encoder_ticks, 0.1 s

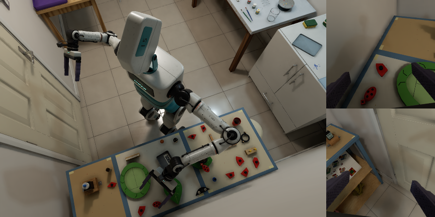R joints -28 54 68 125 -83 89 11, 368 -429 233, 68 34 -65, 12 -93 -36, 128. L joints 51 91 -58 117 56 -40 -138, 543 436 153, 78 -1 -63, -1 -100 0, 128. Torso joints 383. Base. Camera 458 495 1339, -26 -28 -92, -67 74 -3
1735,2657,2827,3474,1106,3060,2171,128,2630,3084,1390,3376,2685,1594,480,128,383,0,0,2048

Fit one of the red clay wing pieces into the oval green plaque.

1735,2658,2826,3474,1106,3059,2172,128,2628,3061,1390,3359,2670,1588,486,88,383,0,0,2048
